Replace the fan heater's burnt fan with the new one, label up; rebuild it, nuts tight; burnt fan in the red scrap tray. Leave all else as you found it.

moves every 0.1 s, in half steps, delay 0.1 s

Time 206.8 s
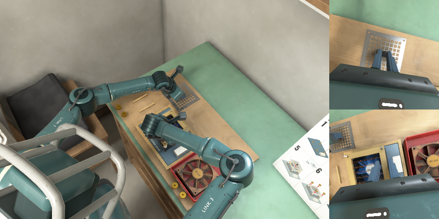C557 R511743378541586529558501418024e547678318 L516759437542586529557500418015e427700390

R500470500499498502500 L499468502
R499452495499486502500 L502434501
R497448486496470502509 L500412496
R494466475494444506500 L494402483
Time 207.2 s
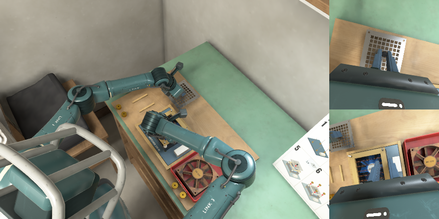C557 R511736377538587531564500423024e550674315 L517750438542586529557500418015e426694391

R490490466489420510500 L485410463
R490502459486406508500e559504425 L476436435e451456520
R490502454485404505500e549504429 L465466411
R489500452485404502500e541508436 L458490398
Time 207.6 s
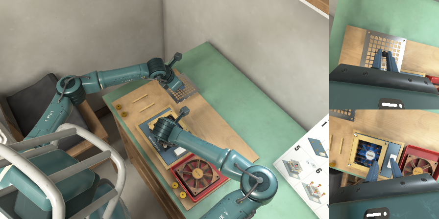C557 R509733369512592539596500472033e562674300 L513733427542586529557500418015e415685394

R489502452484404500500e531512449 L458498395
R491504448483404497500e521512461 L457504393
R494502448484404495500e516508470 L458502395
R494502448486402492500 L460502399
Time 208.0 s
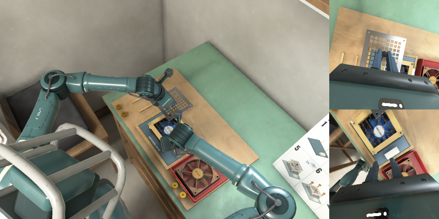C557 R507733357487596525587500549033e567676291 L502732402542586529557500418015e405683396

R496502449487404490500 L464502408
R497502447489404487500 L471504431
R500500449492404486500 L483502457
R500502449495404485500e500496500 L494500478497500501500
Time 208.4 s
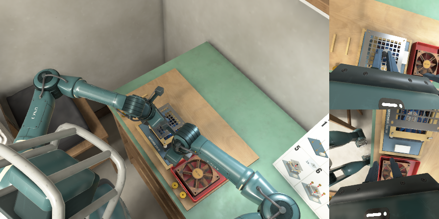C557 R506734346485599506534499594033e568678289 L496733388542586529557500418015e403682396

R502504450498404485500e496492502 L498500492
R503510453500404484500e500498500
R503520455503408483500e500504500
R503544464503426488500e503516499
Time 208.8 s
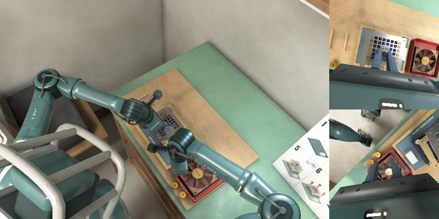C557 R506735337494600499473499596033e568677289 L496732387542586528557500418015e403682396

R503566476502446492500
R503564488500470496500
R500546496501490498500
R500522500
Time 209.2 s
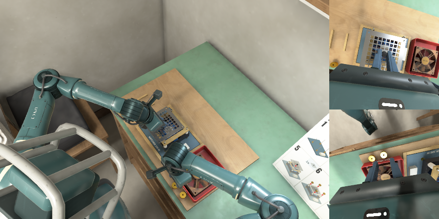C557 R507747332500600500442500582033e568683290 L496733387542587528557500418015e403682396

R500508500
R500500500
hold
hold
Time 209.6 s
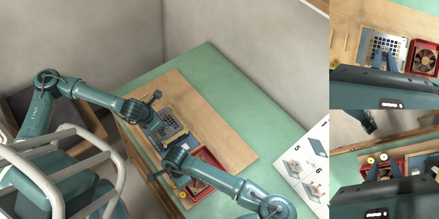C557 R507749332499600500443500582033e568684290 L496733387542586528557500418015e403682396

hold
L512504503502500501500
L525508505
L526510506
L520510505
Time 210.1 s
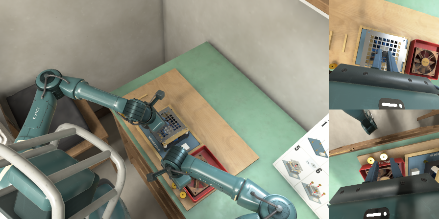C557 R507749332499600500443500582033e568684290 L499734387541587529557500418015e407683396

L510512503
L503514502
L500518500
L498520499
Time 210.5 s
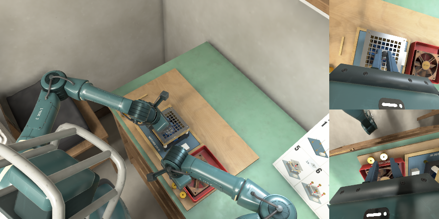C557 R507749332499600500443500582033e568684290 L501737388541586529557500418015e408685396

L498518499
L500512500
L500506500
hold
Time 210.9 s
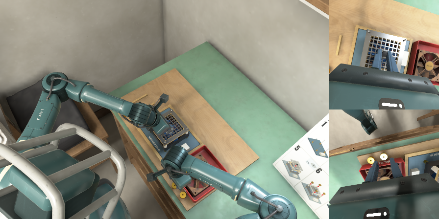C557 R507749332499600500443500582033e568684290 L501740388541586529557501418015e408687396

hold
R498512499 L500502500500500500518
R498524499499500497500
R497536498
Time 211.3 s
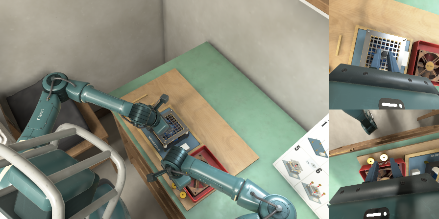C557 R507752332500600500443500582033e568685290 L501740388541586529557501418032e408687396

R497542498
R498536499
R500524500
hold
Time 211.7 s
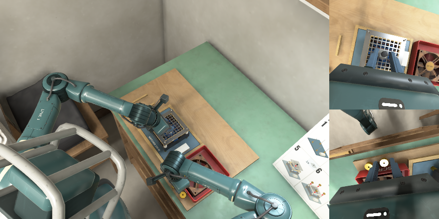C557 R506759332501600500443500582033e567689292 L501740388541586529557501418033e408687396

R500502500
R500500500
R500500500500500500485
hold
hold
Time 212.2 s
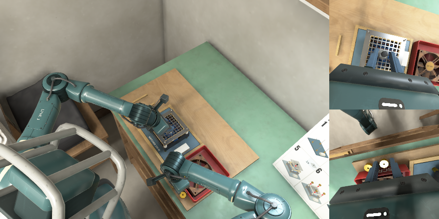C557 R506759332500600500443500582026e567689292 L501740388541586529557501418033e408687396

hold
hold
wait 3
R500484500502500501500 L500486500
R500462500 L500470500
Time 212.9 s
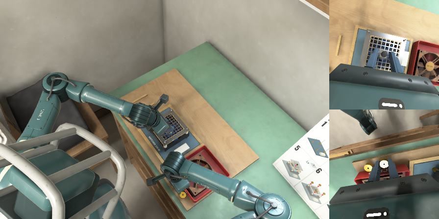C557 R506758332500600500443500582022e568689291 L501740388541586529557501418033e408686396

R500430500 L491454504498500503500
R499406502499498502500e500446493 L475452511496500507500e478468501
R495398516499484502500e495442501 L447468526490500513500e457472502
R491406534500464500500e487452518 L423492540486500520500
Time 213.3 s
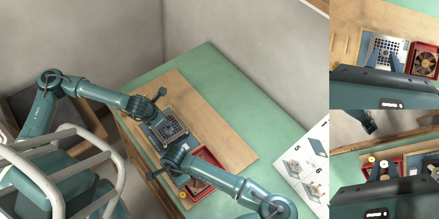C557 R506740333499600501439499579022e568679290 L496731390537589526557501418033e403681396

R485434561500436500500e473472545 L406506548483500525500
R481464582500414500500e466488561 L398510551482500526500
R480484593500402500500e458500570 L394510553482500526500
R477490596500400500500 L394510553482500526500
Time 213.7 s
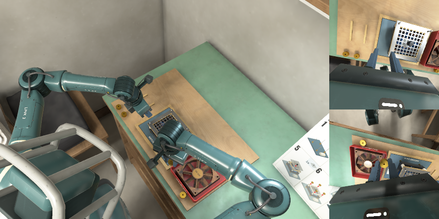C557 R502730351499600500403500524022e561675301 L471733402517598512556500417033e389680395

R478492592502404501500 L398516551482500526500
R481494582503412499500 L405528546485500526500
R487498560503436499500 L427552536489500519500
R492498537503460499500 L453570523493500512500
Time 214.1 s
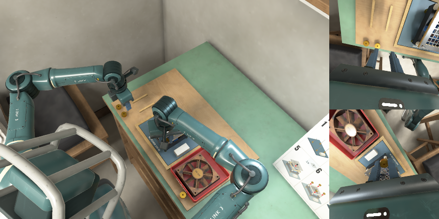C557 R498729367500600500405500469022e552677313 L453741411502600501556500417033e380683394

R497500517502480501500 L477564512496500507500
R499500506 L493542503
L500520500
R500500500
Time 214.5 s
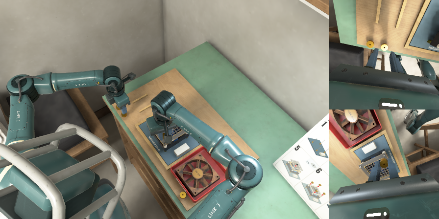C557 R498729368499600500407499464022e551677315 L451749412500600500556500417033e379687394

hold
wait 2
R500512500498494499500
R501526498499488497500
R500532500501486498500
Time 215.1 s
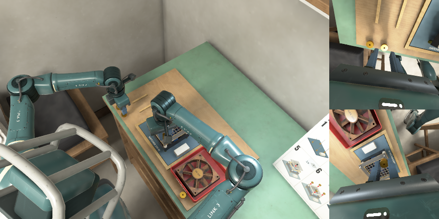C557 R498730368500600500408500461022e551678315 L452749412500600500556500417033e379687394

R500528500500488500500
R502522501
R500518500
R500516500
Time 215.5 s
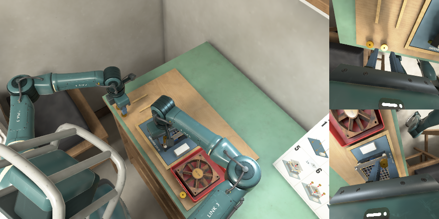C557 R498736368500600500411500455022e551681315 L452749412500600500556500417033e379687394

R500514500
R500514500
R500514500
hold
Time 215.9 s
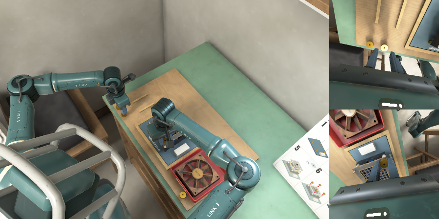C557 R498739368500600500411500455022e551683315 L451749412500600500556500417033e379687394

R503504499
hold
hold
R503504499500532500500
R503504499500568500500e501492498
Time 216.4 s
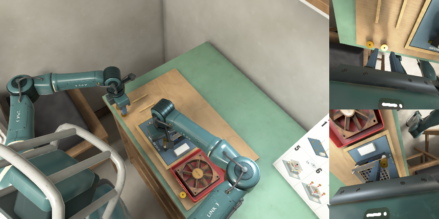C557 R498739368500600500407500463022e551683315 L451749412500600500556500417033e379687394

R503504499498598499500
R503504499498614499500
R503504499498622499500
R503504499499622497500
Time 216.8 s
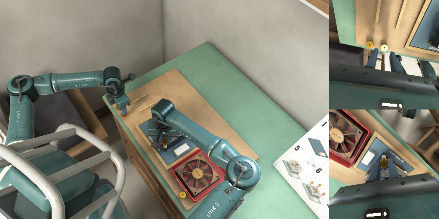C557 R498739368500600500408500539022e551681315 L451749412500600500556500417033e379687394

R503504499499624497500
R503504499500624500500
R503502499500622500500
R503502499498622499500e496490502
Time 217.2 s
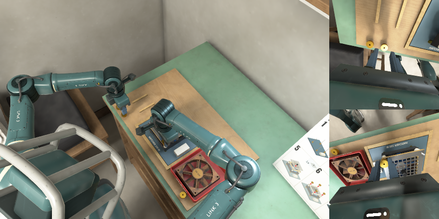C557 R498739368500600500463499593022e551681315 L451749412500600500556500417033e379687394

R503502499498624499500
R503502499498624499500
R503502499498622499500
R503502499499622497500
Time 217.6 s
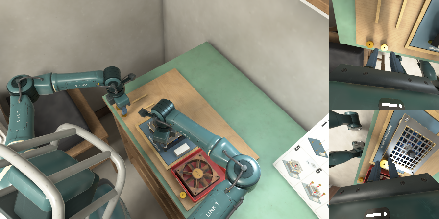C557 R498739368500600500559500581022e551679315 L451749412500600500556500417033e379687394

R503502499499622497500e497486501
R503502499498622499500
R503502499498622499500
R503502499498622499500
